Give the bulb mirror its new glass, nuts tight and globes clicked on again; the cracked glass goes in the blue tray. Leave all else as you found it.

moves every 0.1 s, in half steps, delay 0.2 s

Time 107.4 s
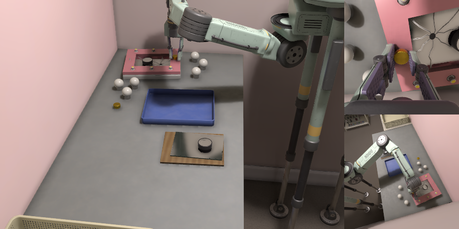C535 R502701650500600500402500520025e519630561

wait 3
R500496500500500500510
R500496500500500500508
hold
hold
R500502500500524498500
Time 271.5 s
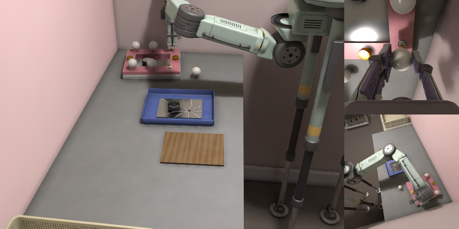C535 R497693671501600499500501600036e514636582

hold
hold
R502506500
R502512498502500500500
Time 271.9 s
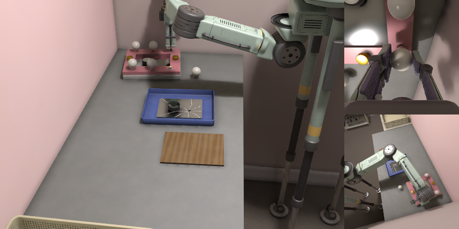C535 R496694671500600500500500600036e514637583

R500516498
R500516500
R500518500
R500522500
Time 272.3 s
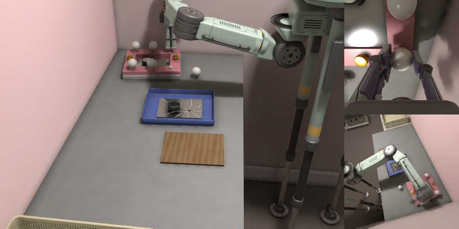C535 R496697671500600501500499600036e514638582

R500528500
R500538500
R500544500
hold
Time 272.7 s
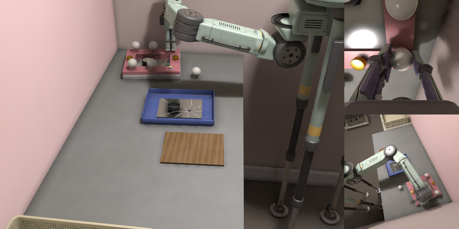C535 R496699671499600501500499600036e513640582

R500532500
R500518498e500500500
R500514500
hold
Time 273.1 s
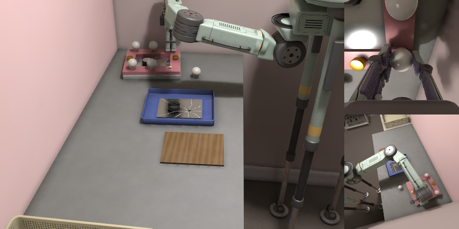C535 R496700671499600501500499600036e513640582

hold
R500504500
R500496500
hold
R500494500
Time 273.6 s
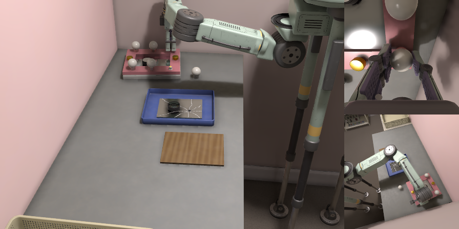C535 R496700671500600501500499600036e513639581

hold
hold
R500494500498500500515
hold
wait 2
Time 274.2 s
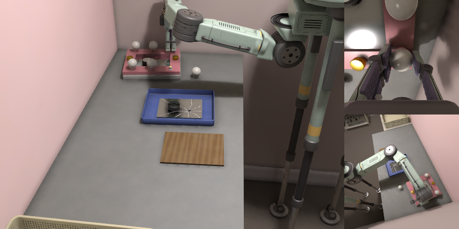C535 R496699671500600501500499600039e513639581

hold
hold
R502492498
R500472500
